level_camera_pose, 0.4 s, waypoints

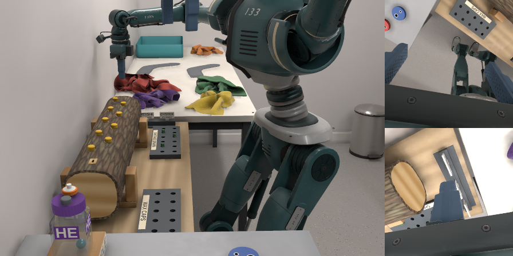R -264 374 1627, -1 100 -1, 15 1 99, 0. L -25 89 836, 0 100 0, -39 0 92, 110. Base. Camera 571, 0 34 94, 100 0 0
R434593657499600499515501599000 L494522459500600500461500592110 B500500500

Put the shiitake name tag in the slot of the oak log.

R435615654499600499497501600040
